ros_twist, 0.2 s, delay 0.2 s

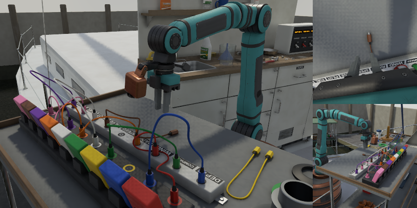R 668 -217 104, 3 -2 -100, 38 93 -1, 28. Camera 1389 131 436, -83 -42 -37, -46 89 0

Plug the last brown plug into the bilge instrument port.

twist: {linear: {x: -0.005, y: 0.029, z: -0.061}, angular: {x: 0.12, y: 0.32, z: -0.07}}
gripper: {position: 0.029}
